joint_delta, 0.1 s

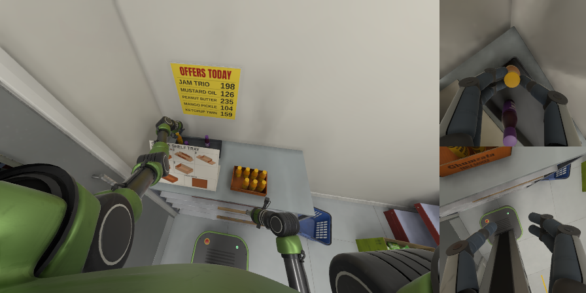R joints -12 -40 137 27 -74 110, 264 -158 162, 15 -15 -98, -25 -96 11, 53, tips 0 -36 145, 12 34 147, -12 34 147. L joints 20 40 39 38 -48 95, 747 431 115, 23 22 -95, 77 -64 3, 16, tips 0 17 145, 12 -17 146, -12 -16 146. Torso joints 812. Base. Camera 105 13 948, 57 9 -82, 16 -99 0

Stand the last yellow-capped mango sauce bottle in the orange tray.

R500500500500500500501t500500500i500500500m500500500 L500499503499499502486t500491497i500508497m500507498 B500500500
